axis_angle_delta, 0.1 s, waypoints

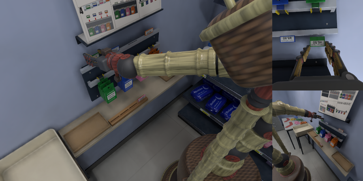R 529 478 409, 85 39 -36, -41 91 1, 59. Base. Camera -162 466 935, 62 -16 -77, -29 -96 -3

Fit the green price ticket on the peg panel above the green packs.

position: 0.0 0.0 -0.6; rotation: 0.24 0.97 -0.07 0.1; gripper: 5.1
base: 0.0 0.0 0.0
